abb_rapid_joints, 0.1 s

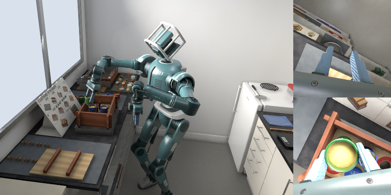R joints 90 39 -83 98 -106 86 56, 545 -163 1038, 35 1 -94, 5 -100 1, 55. L joints 95 59 -79 101 96 -105 21, 448 303 1087, 0 0 -100, 37 93 0, 34. Torso joints 420. Base. Camera 1108 1329 1838, -52 -73 -44, -83 55 6
T_ROB_R: MoveAbsJ [89.7,39.5,-82.7,98.5,-106.3,85.8,55.9], vmax, fine, tool0;
T_ROB_R: g_MoveTo 54.7;
T_ROB_L: MoveAbsJ [95.4,59.3,-78.8,101.4,96.1,-105.1,21.4], vmax, fine, tool0;
T_ROB_L: g_MoveTo 34.4;
Set_torso [420.0];
Set_base [0.0,0.0,0.0];

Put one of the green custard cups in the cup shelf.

T_ROB_R: MoveAbsJ [88.0,38.7,-83.6,98.3,-107.8,84.2,56.1], vmax, fine, tool0;
T_ROB_R: g_MoveTo 46.4;
Set_base [0.0,0.1,0.0];
